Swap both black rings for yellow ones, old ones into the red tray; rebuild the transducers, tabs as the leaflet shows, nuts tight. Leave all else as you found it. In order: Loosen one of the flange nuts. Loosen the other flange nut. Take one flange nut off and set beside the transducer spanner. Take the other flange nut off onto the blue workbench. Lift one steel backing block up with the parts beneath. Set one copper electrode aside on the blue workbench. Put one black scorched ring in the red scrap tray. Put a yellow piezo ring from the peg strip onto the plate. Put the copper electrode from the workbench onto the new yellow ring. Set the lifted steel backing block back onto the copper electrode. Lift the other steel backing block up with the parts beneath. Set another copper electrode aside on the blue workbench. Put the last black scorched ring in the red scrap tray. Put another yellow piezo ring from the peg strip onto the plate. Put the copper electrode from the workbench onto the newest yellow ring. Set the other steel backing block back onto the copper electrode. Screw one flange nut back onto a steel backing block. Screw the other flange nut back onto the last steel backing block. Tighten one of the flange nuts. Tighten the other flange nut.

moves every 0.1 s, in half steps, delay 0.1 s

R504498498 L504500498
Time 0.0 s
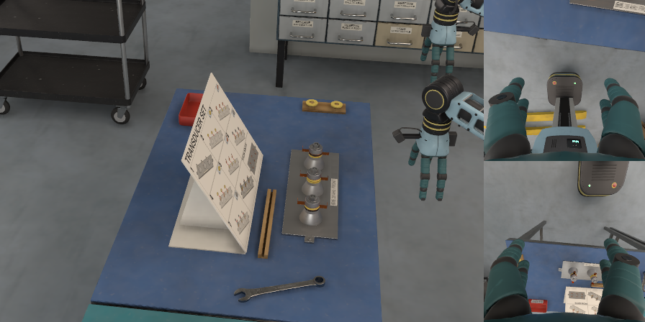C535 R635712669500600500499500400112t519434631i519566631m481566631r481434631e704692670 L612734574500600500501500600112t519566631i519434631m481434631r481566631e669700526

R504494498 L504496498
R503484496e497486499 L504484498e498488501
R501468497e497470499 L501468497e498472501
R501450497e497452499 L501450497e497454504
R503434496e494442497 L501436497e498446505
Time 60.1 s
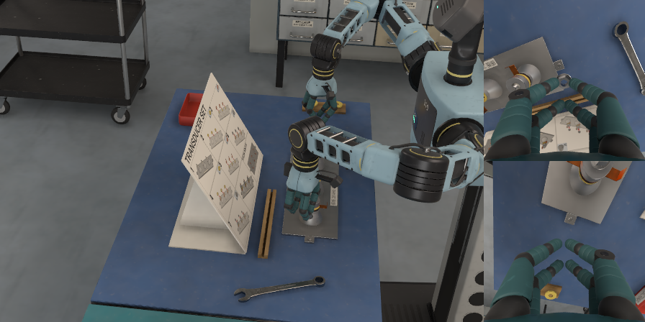C535 R564764693499600499401499489005t519489631i519510631m481510631r481490631e615701751 L542764572500600501450501414012t518514631i519485631m481494628r481507628e594695517

L496526464
hold
hold
hold
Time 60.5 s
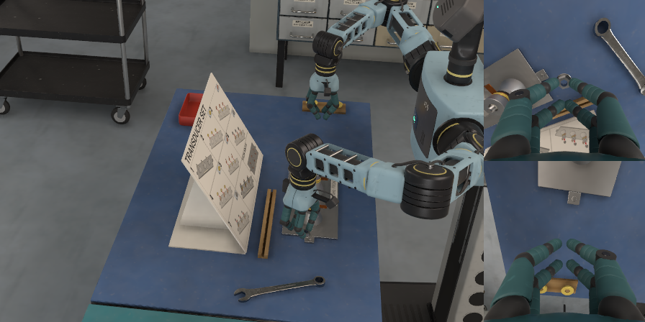C535 R566766698500600500400500499006t519489631i519511631m481511631r481489631e619705753 L541768567500600500444501417012t518514631i519485631m481494628r481507628e595698515

L502500500498500500500
hold
hold
hold
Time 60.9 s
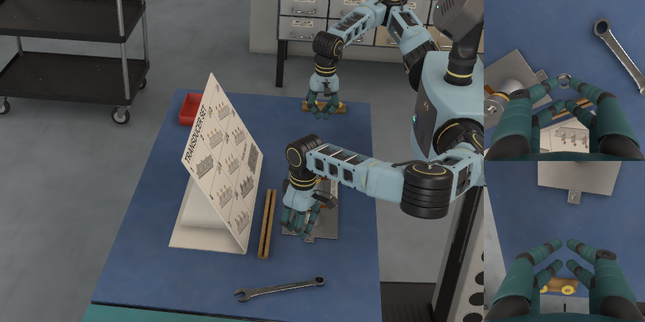C535 R566766698500600500400500499006t519489631i519511631m481511631r481489631e619705753 L541768567500600500444500417012t518514631i519485631m481494628r481507628e595698515

R502482498500504500500t500490500i500510500m500510500r500490500 L502484500
R501468496500514500500 L502474498
R497466484500546500500m500509500r500491500 L499492484500508500500
R496476474500582500500 L497528470500514500500
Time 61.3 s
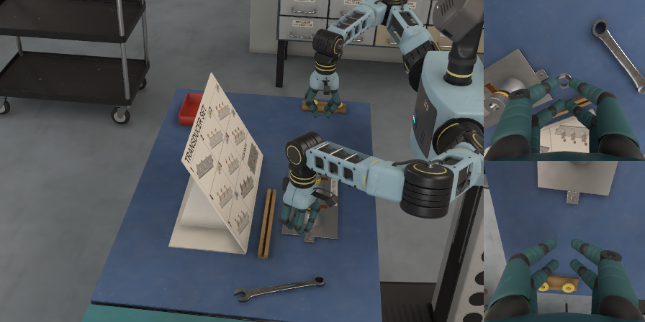C535 R566763698500600500400500502022t519481632i519519631m481518631r481482631e619704753 L541766567500600500444500417012t518514631i519485631m481494628r481507628e595697515

R492488463500616500500 L497568468500514500500e505542483
R489494455500636500500 L498594476e496548488
R488498451500648500500 L500590486500506502500e491540495
R488498451500652502500 L503572493
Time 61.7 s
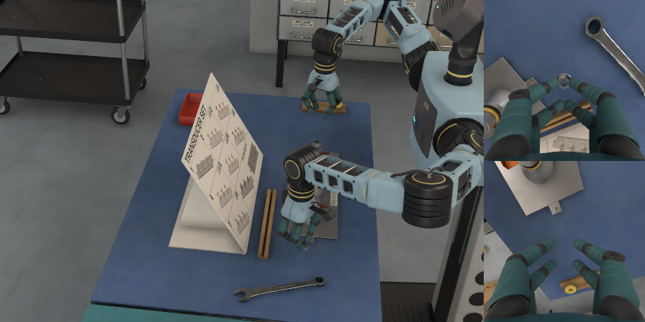C535 R564761692500600501417500556026t519479632i519521631m481521631r481479631e614698751 L540775563501600500439500421012t518514631i519485631m481494628r481507628e595702513

R490498451498656502500e458456464 L504544497
R490498451498656502500e460458464
R488498451498656502500e459460462
R488498449498656500500e460456456
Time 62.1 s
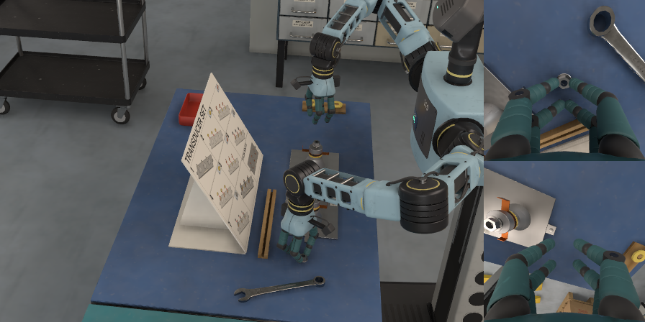C535 R562761685500600501484499599026t519479632i519521631m481521631r481479631e608691745 L540782563500600500438500422012t518514631i519485631m481494628r481507628e594705513

R488498449498656500500e462454454
R490498449498656500500e465454449
R490498451500656502500e467454447
R490498451500656502500e469458446
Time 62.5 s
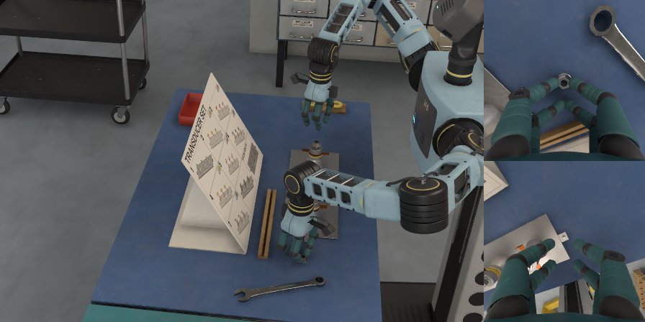C535 R560761677500600500560500580026t519479632i519521631m481521631r481479631e602684739 L540783563500600500438500422012t518514631i519485631m481494628r481507628e594705513

R488496451500658500500e466474453
R488496451498658500500e464492463
R488498451498656500500e461506470
R488498451498656500500e460506468 L500500502
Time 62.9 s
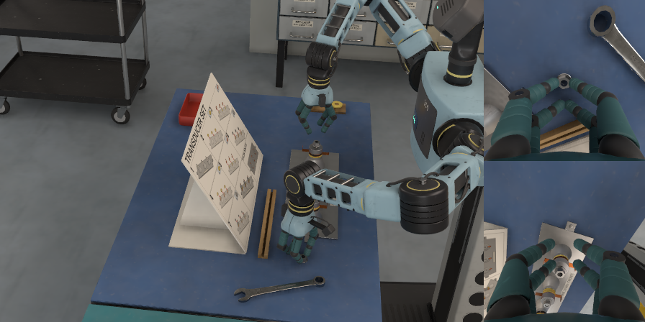C535 R558760670500600500600500510026t519479632i519521631m481521631r481479631e597679731 L540783562500600500438500422012t518514631i519485631m481494628r481507628e594705513

R488498451500656500500e460508468
R488498451500656500500e464504465
R490498453500650500500e466508467
R491500457498638502500e472500466
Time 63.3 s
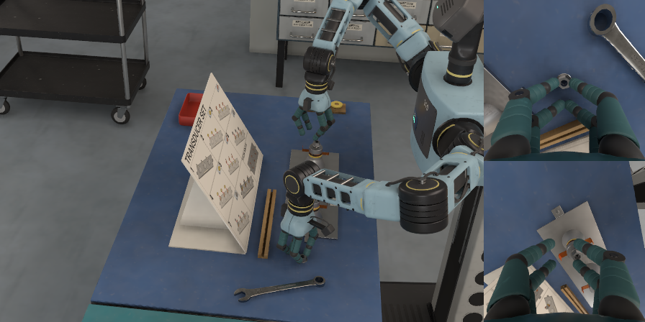C535 R556760662501600501576500435026t519479632i519521631m481521631r481479631e591679726 L540783563500600500438500422012t518514631i519485631m481494628r481507628e594705513

R492498465498616502500e479496471
R494498473498590502500e482500479
R497498482498556500500e488504488
R499498492498530500500
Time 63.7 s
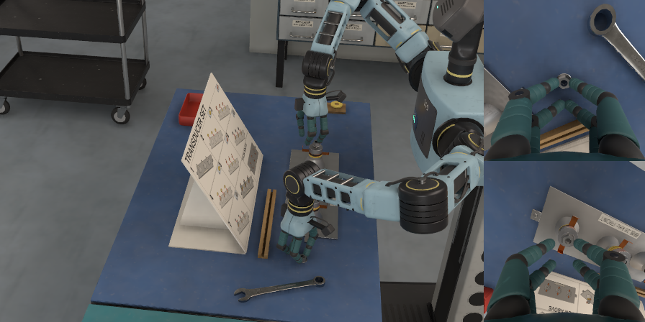C535 R554760657500600500525500403026t519479632i519521631m481521631r481479631e587679721 L540783563500600500438500422012t518514631i519485631m481494628r481507628e594705513

R502500498
hold
hold
hold
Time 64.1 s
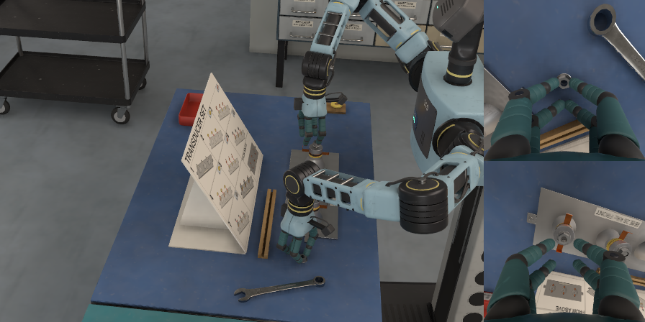C535 R554760656500600500517500401026t519479632i519521631m481521631r481479631e587680721 L540783563500600500438500422012t518514631i519485631m481494628r481507628e594705513

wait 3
R502502502
R502506502502500500500
R502514502
R502518502e490512500
R502520502e490516502
R502518502
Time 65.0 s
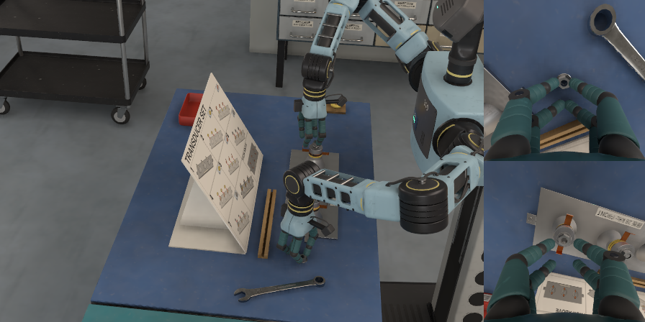C535 R554762656500600501517501401026t519479632i519521631m481521631r481479631e586680720 L540783563500600500438500422012t518514631i519485631m481494628r481507628e594705513

hold
hold
hold
hold
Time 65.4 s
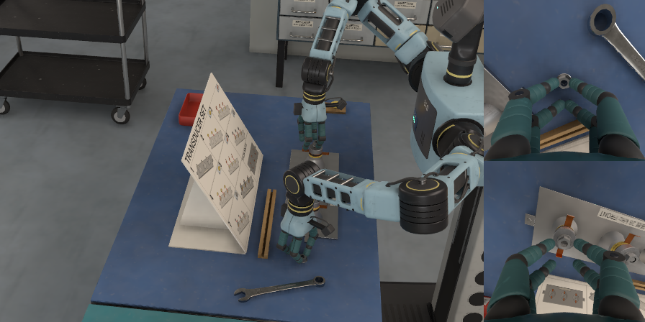C535 R554764656500600501517501401026t519479632i519521631m481521631r481479631e585682721 L540783563500600500438500422012t518514631i519485631m481494628r481507628e594705513

Rt500506500i500495500m500494500r500505500
R502500502500498500500
Rt500506500i500495500m500494500r500505500
Rt500506500i500495500m500494500r500505500
R502500500500498500500i500495500m500495500r500505500
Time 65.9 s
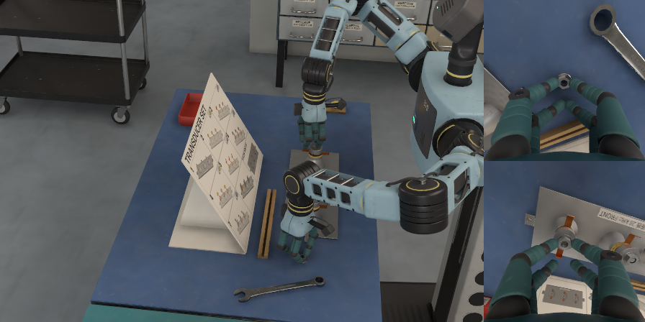C535 R554764656500600501517501402016t519485632i519517631m481516631r481483631e585682721 L540783563500600500438500422012t518514631i519485631m481494628r481507628e594705513

R502500500500490500500t500503499i500497499m500497499r500502499
R505500493500454500500t500505497i500492497m500494497r500506497
R508500487498410500500t500509495i500487494m500490495r500510495e488518502
R512500484498374500500e484526501
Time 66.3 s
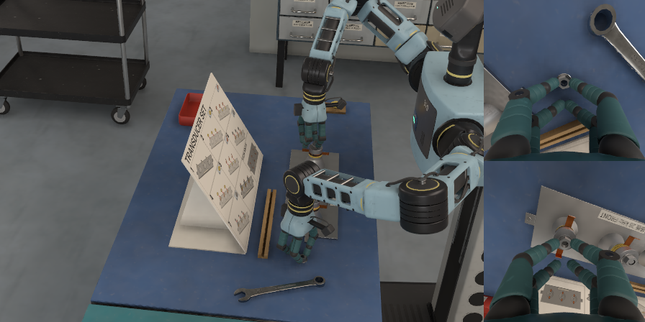C535 R554764656500600501523501403013t519486632i519516631m481511630r481488630e585682720 L540783563500600500438500422012t518514631i519485631m481494628r481507628e594705513

R516500483500352500500i500487495e485528505
R520498485500344500500e487526504
R524498488500342500500e489524506
R525498494500342500500e494524511
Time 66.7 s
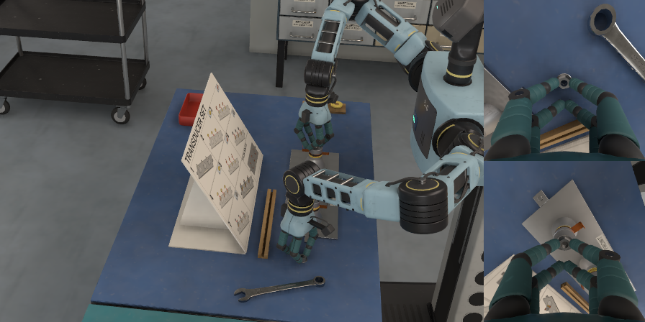C535 R556764653500600501586500449012t519487631i519515631m481506628r481493628e582686721 L540783563500600500438500422012t518514631i519485631m481494628r481507628e594705513

R528498497500340500500e496522513
R527500504500340498500e504506512
R526500508500348498500
R520500509500386498500
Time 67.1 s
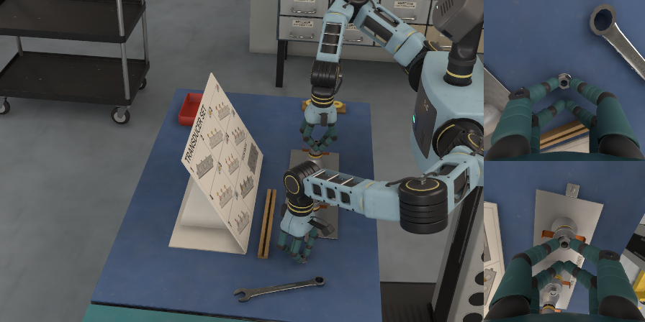C535 R560764653500600501598500519012t519486631i519515631m481506628r481493628e582688723 L540783563500600500438500422012t518514631i519485631m481494628r481507628e594705513

R513498506500432500500
hold
hold
hold
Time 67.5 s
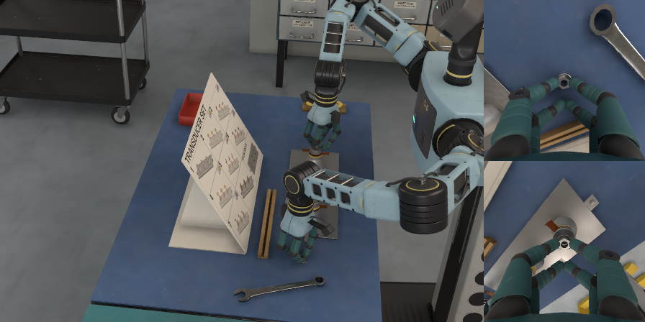C535 R562764653500600501577500563012t519486631i519514631m481506628r481493628e583688724 L540783563500600500438500422012t518514631i519485631m481494628r481507628e594705513

hold
Rt500507498i500491497r500503499
R500498500500510500500t500502500i500497499m500499500r500501500
R495498497500550500500t500499500i500501500m500501500r500499500
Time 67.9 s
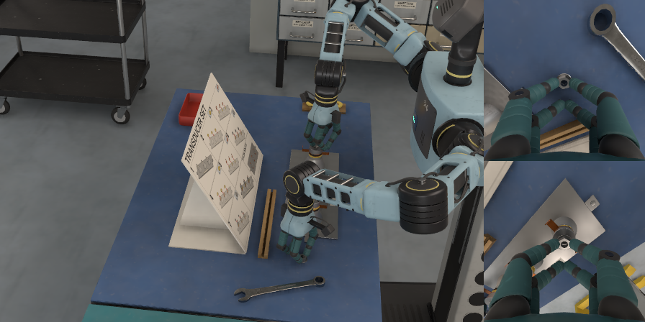C535 R562764653500600501577500564013t519486631i519515631m481506628r481493628e583688724 L540783563500600500438500422012t518514631i519485631m481494628r481507628e594705513

R489500494500596500500t500497500i500503500m500503500r500497500e497486484
R483500495500632500500t500496499i500505500m500505500r500495500e497482482
R477500498500652500500e497484484
R476498502500660502500i500502500m500505501e498488488
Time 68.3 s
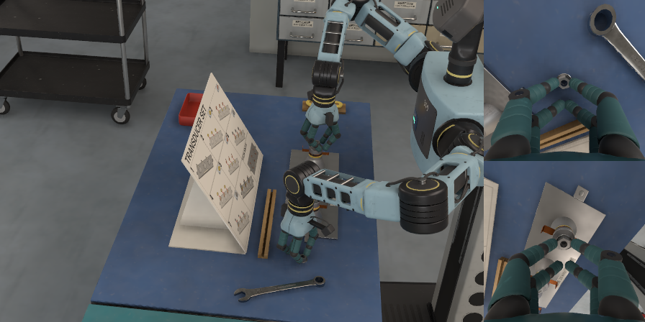C535 R560764653501600501597499523020t519482631i519518631m481509628r481489628e583686722 L540783563500600500438500422012t518514631i519485631m481494628r481507628e594705513

R477500506500664502500t500499500i500501500m500507501r500495501e499494494
R480498511500664502500m500507502r500494502e504494497
R482500515500664502500t500499501m500506502r500494502e506490499
R485498521500664502500m500504502e510484500
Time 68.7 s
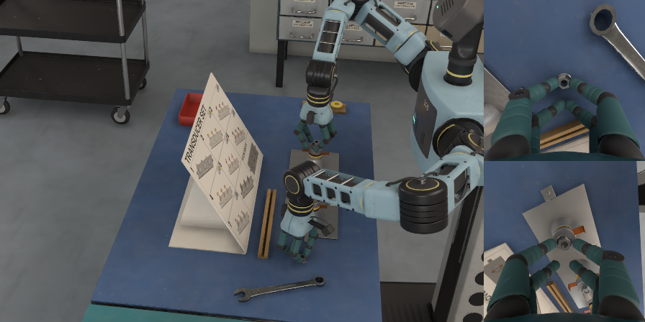C535 R556764653500600500582500442023t519481631i519520631m481516630r481484629e583685721 L540783563500600500438500422012t518514631i519485631m481494628r481507628e594705513

R487498520500656502500m500503501r500497501e512482500
R493500517500616500500
R498500511500570500500
hold
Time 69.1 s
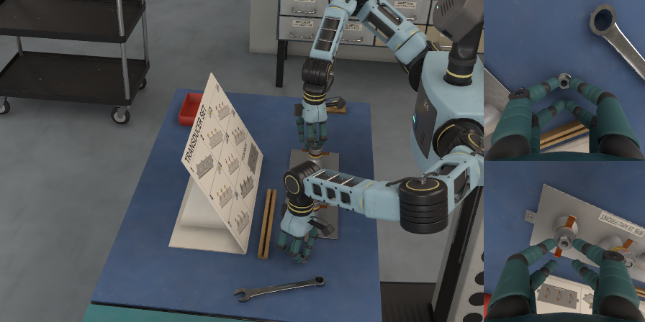C535 R554764656500600501520500402024t519480631i519520631m481519631r481481631e585682721 L540783563500600500438500422012t518514631i519485631m481494628r481507628e594705513

hold
R502498502
hold
hold
hold
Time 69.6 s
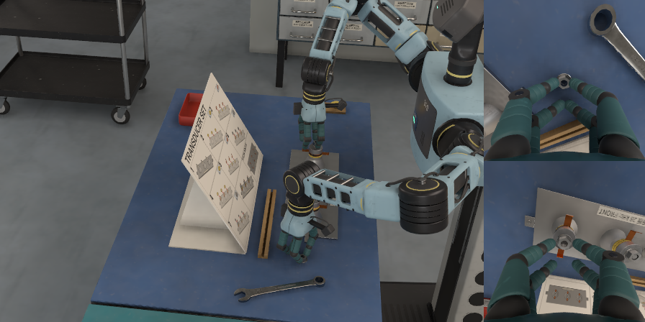C535 R554764656500600501512501401024t519480631i519520631m481520631r481480631e585682721 L540783563500600500438500422012t518514631i519485631m481494628r481507628e594705513

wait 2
R501500506500524500500t499506500i500495500m500495500r500504501
R501500508500544500500
R501500508500544500500t500506500i500495500m500495500r500504500
Rt500505500i500495500m500495500r500506500
Rt500503499i500497499m500498499r500503499
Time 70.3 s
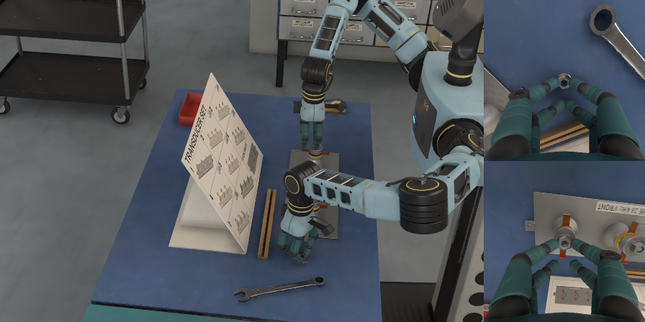C535 R554764657500600500497501400015t518485632i519516631m481515631r481484631e586681721 L540783563500600500438500422012t518514631i519485631m481494628r481507628e594705513

Rt500506497i500492497m500494497r500507497
R502500502500500500500t500509496i500486494m500489495r500511495
R502500500500490500500t500510495i500485493m500488495r500512494
R503500493500450500500t500510496i500484494r500509496e490514502
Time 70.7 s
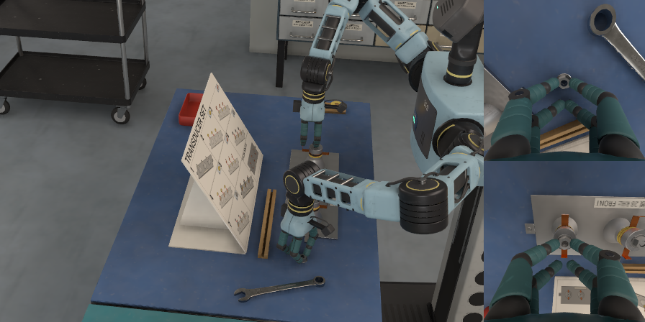C535 R554764657500600501491501400013t518487631i519515631m481509629r481491629e586680720 L540783563500600500438500422012t518514631i519485631m481494628r481507628e594705513

R504500485500406500500
R509498480498366500500e482528501
R513498478498346500500e482528501
R519498481498336500500e485530505
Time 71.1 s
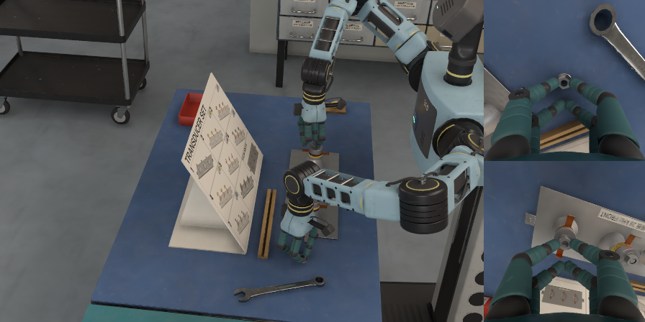C535 R554764656500600501528501404012t518487631i519515631m481506628r481494628e585682720 L540783563500600500438500422012t518514631i519485631m481494628r481507628e594705513

R522500484500334500500e485530505
R526500488500332500500e489526508
R527500494500332500500e491526510
R528498499500332500500e496524515
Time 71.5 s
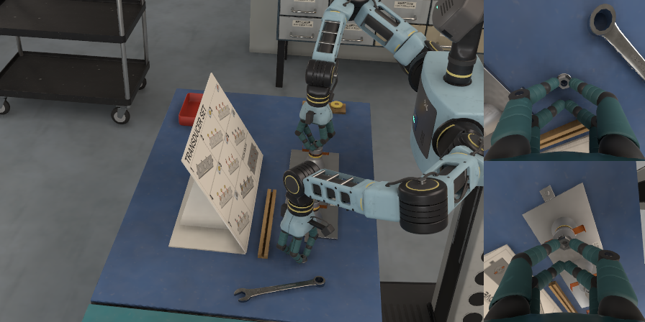C535 R557764653500600501591500458012t518487631i519515631m481506628r481494628e582686721 L540783563500600500438500422012t518514631i519485631m481494628r481507628e594705513

R529498505500334498500e504508512
R526498512500334498500e509502515
R525500516500332498500e511502516
R520500521500332500500e515496518
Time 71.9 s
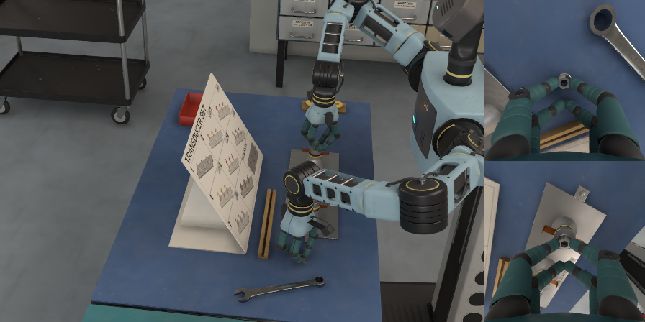C535 R561764653500600501590500543012t518486631i519514631m481506628r481494628e583688723 L540783563500600500438500422012t518514631i519485631m481494628r481507628e594705513

R516500524500332500500
R510498527500332500500e519492519 L502498502
R505498528500332500500
R499498529500332498500
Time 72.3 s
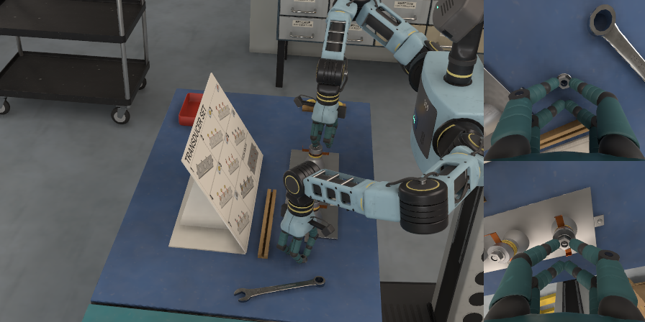C535 R563764656500600501524500597012t518486631i519514631m481506628r481494628e585688726 L540783563500600500438500422012t518514631i519485631m481494628r481507628e594705513

R494498527500332498500e515500518
R488498524500332500500e510504514
R483498521500332500500e509494507
R480496515500332500500
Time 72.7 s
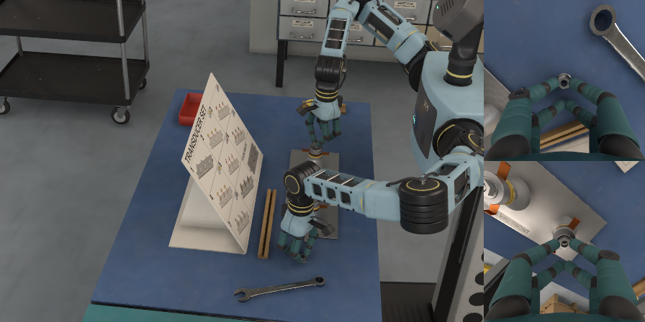C535 R563764660500600500441500581012t518486631i519514631m481506628r481494628e587688729 L540783563500600500438500422012t518514631i519485631m481494628r481507628e594705513

R480496511500340500500
R483496507500380500500
R490498504500428500500
hold
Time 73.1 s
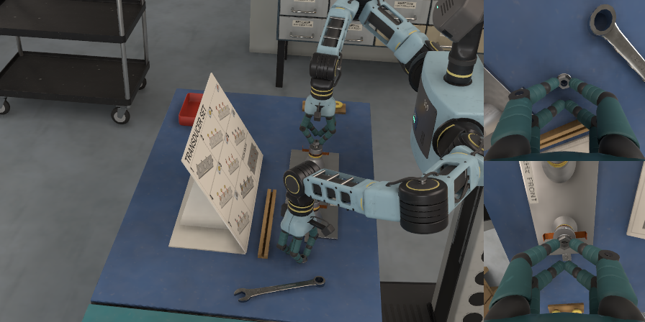C535 R559763662500600500401500511012t518487631i519515631m481506628r481494628e588689730 L540783563500600500438500422012t518514631i519485631m481494628r481507628e594705513

hold
hold
hold
R502484500 Lt500494498i500509497m500502499r500498499
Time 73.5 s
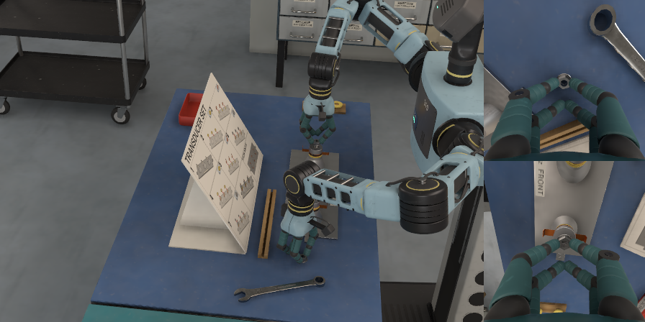C535 R559763662500600500400500497012t518487631i519515631m481506628r481494628e588689730 L540783563500600500438500422012t518514631i519485631m481494628r481507628e594705513

R502466502 L502496500t500498499i500503499m500501500r500499500
R503440508 L502484500t500501500i500499500m500499500r500501500
R507428521500504500500 L502466502t500503500i500497500m500497500r500503500
R516448562500512500500 L502444502t500505500i500495500m500495500r500505500
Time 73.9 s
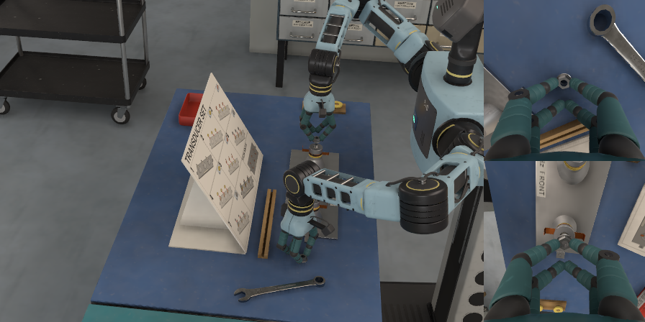C535 R559760662500600500400500497012t518487631i519515631m481506628r481494628e589688730 L540782563500600500438500422015t518515631i519484631m481494629r481508628e594705513

R527482605500520500500e584518578 L503422506500502500500t500512500i500488500m500485502r500514502
R535518638500526500500 L506392513500510500500t500510500i500492500m500484502r500514502
R540542656500528500500 L511372529500522500500t500506500m500487502r500512502
R540552658502528500500 L522376559500548498500m500492501
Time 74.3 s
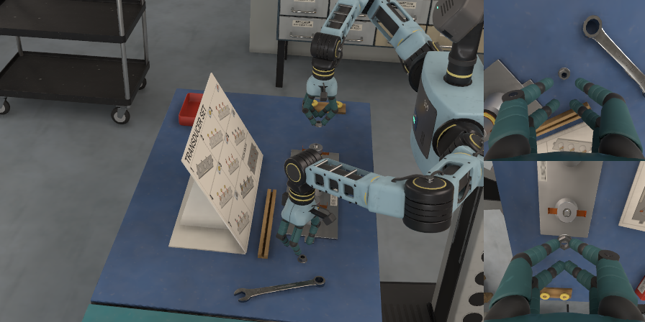C535 R561754674500600500400500505012t518487631i519515631m481506628r481494628e600689740 L540772563499600500437500422034t518525631i519475632m481482630r481519630e596703512

R540560658502528498500 L533396590500576498500r500504501e473450535
R539568654502528498500 L542432623498604498500e454448552
R538578646502526498500 L550468642498620498500
R533592614504522499500 L550510646500624498500
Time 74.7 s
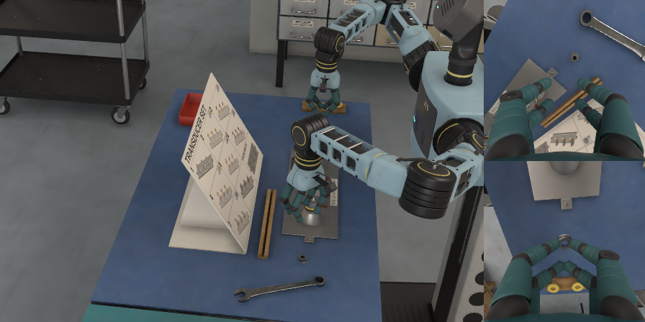C535 R566762698500600499402500520012t518487631i519515631m481506628r481494628e620706754 L544755574499600500416500446036t518526631i519474631m481475631r481525631e594696516

R525602577 L548544634502614498500
R515594540504508499500 L536578595502584498500
R509576517i500484493 L523598553
R505546505 L512594522
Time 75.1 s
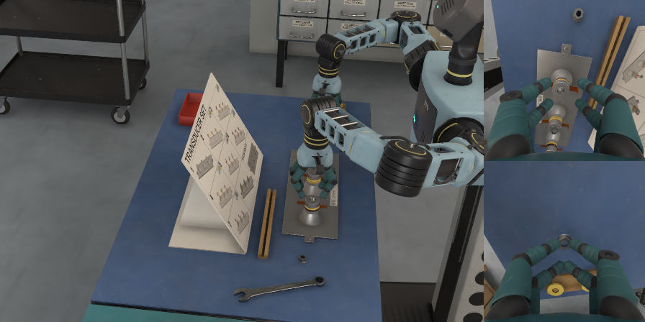C535 R570776713500600499404500529012t518487631i519515631m481506628r481494628e634723756 L551759594500600499400500502036t518526631i519474631m481475631r481526631e584693527

R504524499 L507578507
L504550501
L504526499502502502500
hold
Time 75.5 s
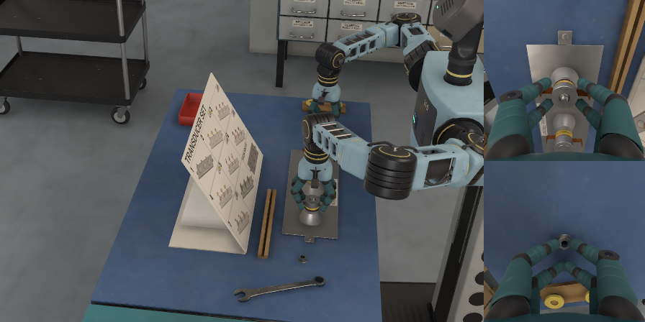C535 R571782714500600500404500529012t518487631i519514631m481506628r481494628e634724756 L552772597500600499401501512036t518526631i519474631m481475631r481526631e580698529

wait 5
R502498498
hold
hold
hold
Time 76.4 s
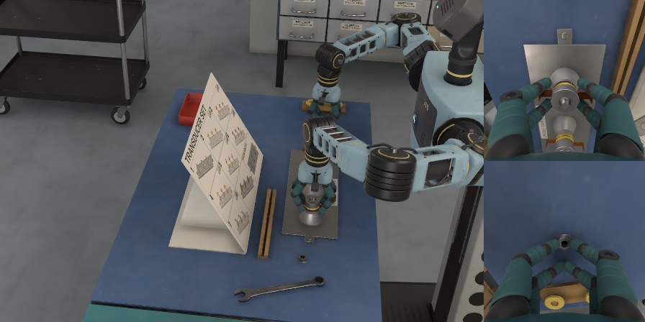C535 R571783713500600500404500529012t518487631i519514631m481506628r481494628e634724756 L552773597500600500401500512036t518526631i519474631m481475631r481526631e580699529

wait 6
Rt500509497 L502500498
hold
hold
Rt500505499i500492497m500497499r500503499 Lt500488500i500513500m500511500r500488500
R502496500t500501500i500501500m500501500r500501500 L500498498500498500500
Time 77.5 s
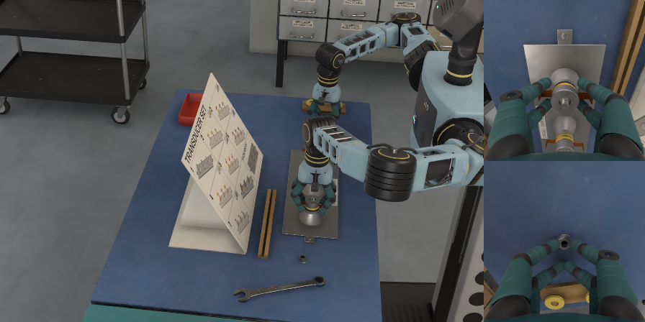C535 R571783713500600500404500529012t518486631i519514631m481506628r481494628e634724756 L552773597500600500401500512036t518526631i519474631m481475631r481526631e580699529

R502484500t500498500i500503500m500502500r500498500 Lt500488500i500512500m500512500r500488500
R502470500500504500500t500496499i500504500m500504500r500496500 Lt500498499i500504498m500503499r500496498
R502458498500520500500t500495499i500505500m500507501r500492501 Lt500497497i500508496m500509496r500492496
R502452498500542500500i500503500m500509502r500491502 Lt500494496i500512494m500512494r500488494
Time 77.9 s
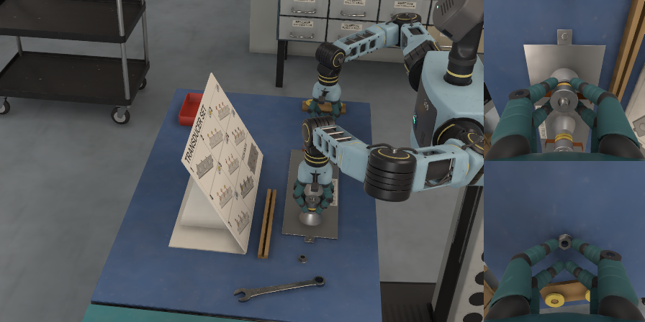C535 R571781713500600500404500529017t518484631i519517631m481508628r481492628e634724756 L552773597500600500401500512016t519516632i519483632m481482632r481517632e580699529

R502448498500574500500t500498500m500508502r500492502 Lm500512495
R502446498502604500500m500506502r500494502
R502444498502626500500e488482502
R502444498502638500500m500503501r500497501e488478502 L502496498
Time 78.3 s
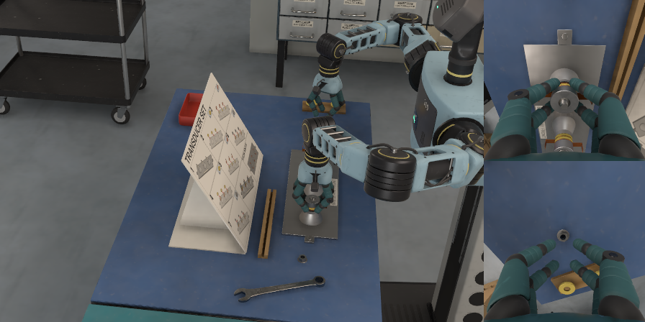C535 R571774713500600500418500557024t518480631i519520631m481517630r481483630e634724756 L552773597500600500401500512012t519514629i519486630m481484630r481516630e580699529

R502444498500642500500 L502486498
R501442496500644500500 L502472498e506484499
R501442496500644502500 L502456498
R501442496500644500500 L502446498
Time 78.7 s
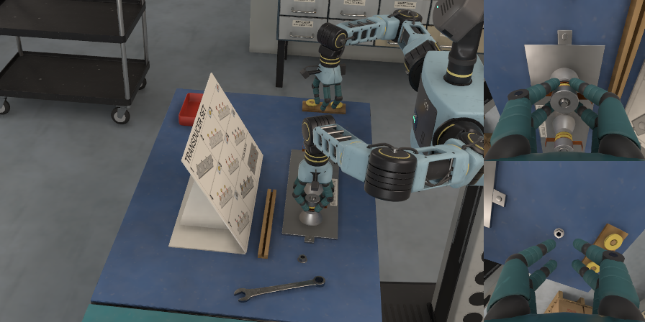C535 R571764713500600500486500599024t518480631i519520631m481520631r481480631e632721756 L552771597500600500401500512012t519514629i519486630m481484630r481516630e580697528

R502442498500646500500 L502436498
R502442498500644500500 L502430498
R502446498500636500500 L498422490
R504450497500624500500 L492424475
